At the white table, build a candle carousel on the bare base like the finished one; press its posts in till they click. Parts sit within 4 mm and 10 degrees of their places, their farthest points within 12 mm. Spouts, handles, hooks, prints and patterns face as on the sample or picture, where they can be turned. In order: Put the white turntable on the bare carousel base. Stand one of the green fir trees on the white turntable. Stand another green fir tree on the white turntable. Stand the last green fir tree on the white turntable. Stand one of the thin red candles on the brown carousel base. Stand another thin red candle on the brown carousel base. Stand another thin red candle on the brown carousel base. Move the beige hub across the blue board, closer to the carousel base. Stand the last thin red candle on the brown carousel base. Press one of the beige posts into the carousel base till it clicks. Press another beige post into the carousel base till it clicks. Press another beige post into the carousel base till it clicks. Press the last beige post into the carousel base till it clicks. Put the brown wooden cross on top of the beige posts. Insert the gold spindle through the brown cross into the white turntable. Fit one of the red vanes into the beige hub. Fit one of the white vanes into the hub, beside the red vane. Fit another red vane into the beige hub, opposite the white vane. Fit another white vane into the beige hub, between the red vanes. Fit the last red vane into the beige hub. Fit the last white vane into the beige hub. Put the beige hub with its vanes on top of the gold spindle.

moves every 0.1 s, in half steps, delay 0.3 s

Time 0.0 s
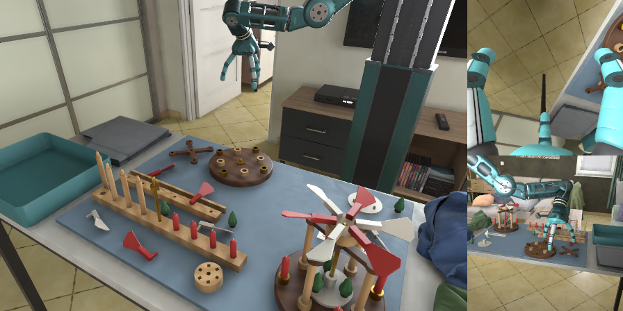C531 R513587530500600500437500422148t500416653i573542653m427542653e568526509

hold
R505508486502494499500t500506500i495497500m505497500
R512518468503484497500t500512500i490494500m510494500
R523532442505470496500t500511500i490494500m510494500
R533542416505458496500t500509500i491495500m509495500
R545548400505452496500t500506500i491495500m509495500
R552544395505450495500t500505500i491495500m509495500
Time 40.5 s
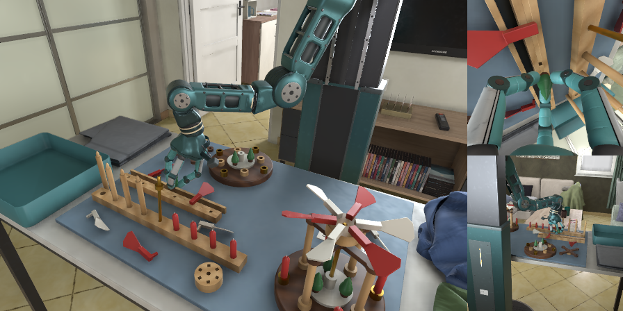C531 R464623417457589487412455486018t500483651i515509651m485509652e538564437

R533500553485566490500
R535498553487566489500
R537498552486566487500
R538494554488566487500
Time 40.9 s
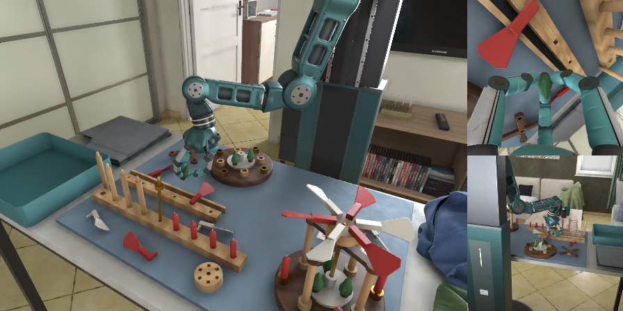C531 R471623428457590497415461535018t500483651i515509651m485509652e546567442

R540492555488566485500
R540492555489566484500
R540490555489566484500
R542488555491566484500
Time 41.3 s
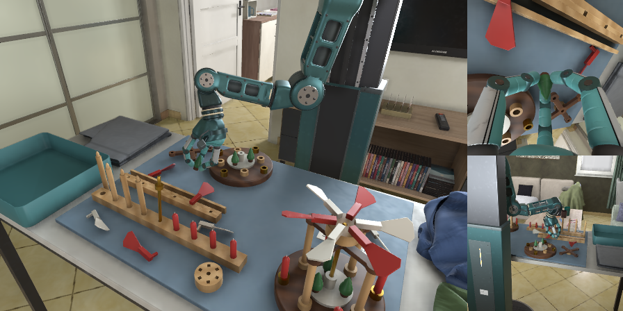C531 R479622440468594506439474574018t500483651i515509651m485509652e553569445

R544488554493566481500
R547492551493566481500
R548494547493568483500
R548496541492568486500
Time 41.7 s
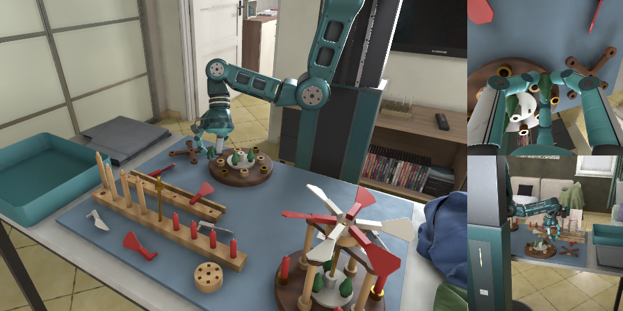C531 R488620452484598511478485597018t500483651i515509651m485509652e557569446

R549500534492566486500
R546506523492560486500
R541510514492552488500
R529508507496540493500
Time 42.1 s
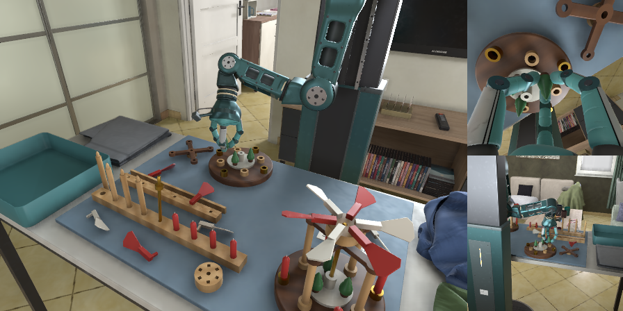C531 R499619461501600509526492596018t500483651i515509651m485509652e563570446

R519506503499526496500
R510504499499512498500
hold
hold
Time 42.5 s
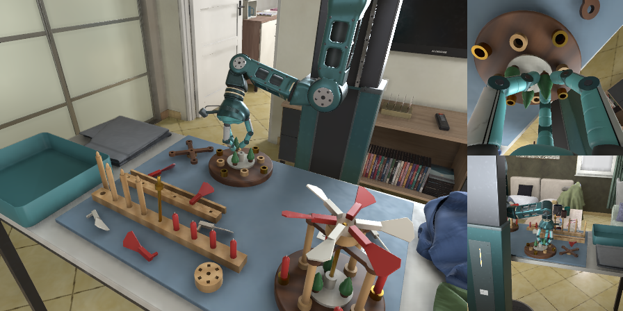C531 R506621463509600503553493585018t500483651i515509651m485509652e567570444

hold
R496502501501500496500
R494506502502500493500
R494508502
R498508499
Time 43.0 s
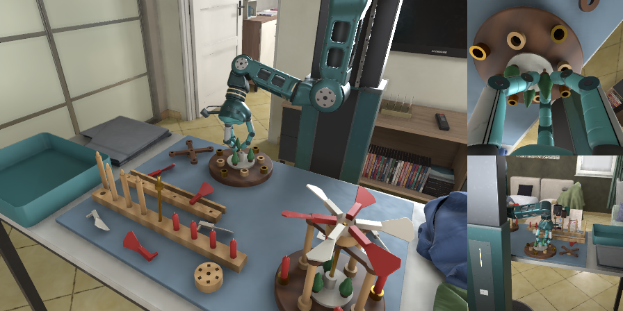C531 R506621463509600503554493584018t500483651i515509651m485509652e567570444

R500506500
R502506499
hold
R500502500
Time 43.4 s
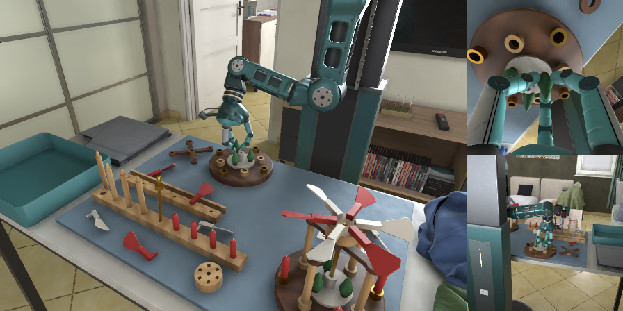C531 R506623463512599504554490584018t500483651i515509651m485509652e566570444

hold
hold
R500506500t500514493i482489489m518489489
R500512500t500524486i471482478m529483478
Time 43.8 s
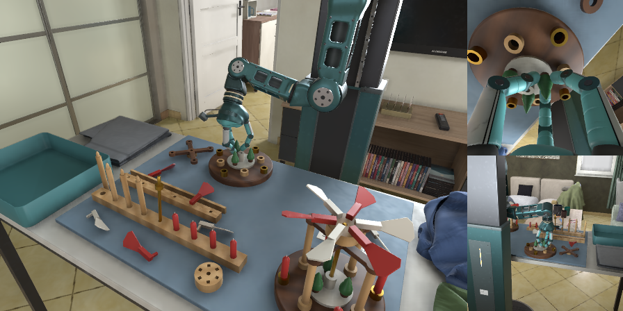C531 R506623463512599504554490584018t500483651i515509651m485509652e566570444

R500516500t500530481i465479470m535479470
R500516500i465479470m535479470
Ri465479470m535479470
R500504500
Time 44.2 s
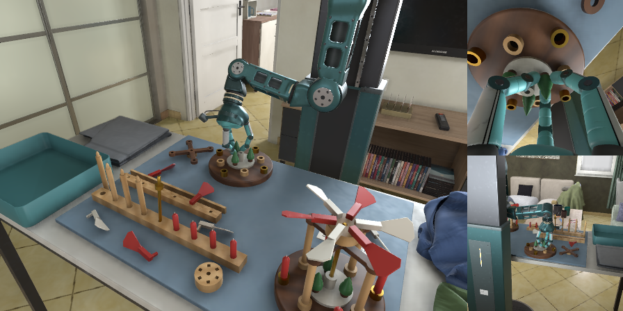C531 R506625463512599504554490584017t500483651i514508651m486508651e566570444

hold
hold
R500502500t500516492i480488488m520488488
R500500500t500499500i499500500m501500500
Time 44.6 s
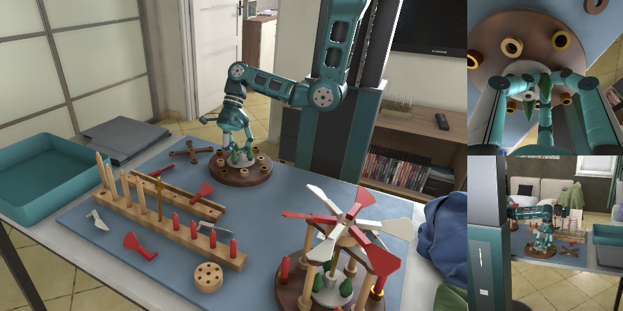C531 R506626463512599503554491584017t500484651i514508651m486508651e566570444

Ri501500500m499500500
R500500500t500499500i501501500m499501500
Rt500499499i501500499m499501499
Rt500498499i501501499m499501499
Rt500497500i502501500m498501500
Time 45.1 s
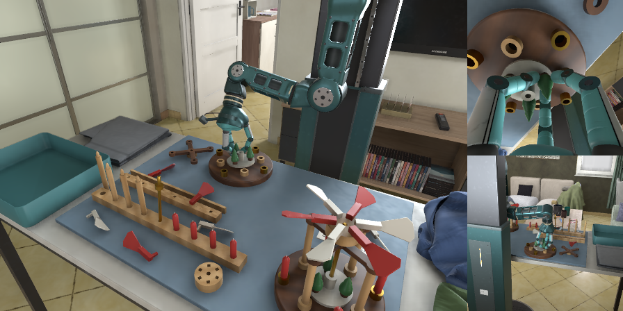C531 R506626463512599504554490584021t500481651i517510652m484509652e566570444

R500496500i502501500m498501500
R500476500i502501500
R499454498t500498501i502501501m498501501
R497442497500498500500t500498501i502501501m498501501
